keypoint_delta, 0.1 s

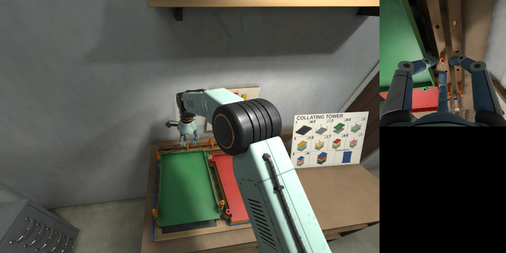R -15 559 528, -1 100 1, 55 0 84, 32, tips 0 -24 146, 21 12 146, -21 12 147. Base. Head -8 40. Camera 710, 0 65 76, 100 0 0

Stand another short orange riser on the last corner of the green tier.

R500504499502501505498501497t500502500i498499500m502499500 B500500500
